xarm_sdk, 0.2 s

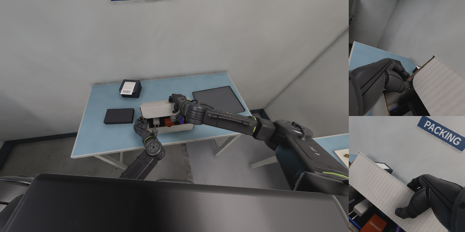R 494 38 179, 24 32 -92, 89 32 34, 47, tips 14 9 105, 18 68 105, 3 69 105, -10 67 102, -23 66 92. L 441 188 126, 97 -1 -26, -1 -100 0, 0, tips 13 -35 104, 18 -45 105, 5 -45 105, -9 -38 101, -23 -42 92. Base. Head 4 58. Camera 120 5 680, 53 3 -85, 6 -100 0
right.set_servo_cartesian([493.7, 38.2, 179.2, 159.8, -11.9, 114.1])
right.set_gripper_position(496)
right.move_thumb(14.1, 8.8, 104.5)
right.move_index(18.0, 68.2, 105.0)
right.move_middle(3.0, 68.8, 105.0)
right.move_ring(-10.0, 67.1, 102.2)
right.move_little(-22.9, 65.5, 91.5)
left.set_servo_cartesian([441.4, 187.6, 125.9, -180.0, -75.0, -0.5])
left.set_gripper_position(0)
left.move_thumb(12.7, -35.0, 104.1)
left.move_index(17.9, -45.4, 105.1)
left.move_middle(4.7, -45.0, 105.3)
left.move_ring(-9.3, -38.0, 100.6)
left.move_little(-23.5, -41.6, 92.0)
base.move(0.0, 0.0, 0.0)
head.move(3.6, 57.8)

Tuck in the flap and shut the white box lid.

right.set_servo_cartesian([495.1, 37.3, 175.7, 160.1, -12.0, 114.0])
right.set_gripper_position(336)
right.move_thumb(12.7, 15.8, 103.8)
right.move_index(17.8, 65.3, 105.0)
right.move_middle(3.0, 67.1, 105.0)
right.move_ring(-10.1, 66.1, 102.2)
right.move_little(-22.9, 65.4, 91.5)
left.set_servo_cartesian([439.4, 186.6, 126.2, -179.7, -75.0, -1.0])
left.move_thumb(13.2, -49.0, 98.1)
left.move_index(16.9, -35.3, 100.6)
left.move_middle(4.2, -39.5, 102.8)
left.move_ring(-9.3, -38.2, 100.7)
left.move_little(-23.6, -41.7, 92.0)
base.move(0.0, -0.1, 0.0)
